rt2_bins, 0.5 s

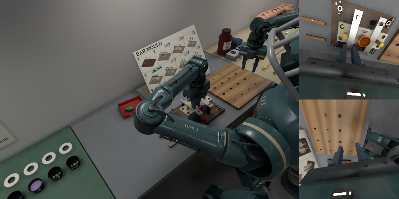R 338 -224 136, 0 0 -100, -96 -30 0, 38. L 363 112 94, -1 -2 -100, 0 -100 2, 15. Base. Camera -76 621 751, 63 -39 -67, -60 -79 -10

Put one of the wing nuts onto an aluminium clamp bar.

0 128 128 128 128 128 128 167 106 165 97 128 128 128 223 128 128 128
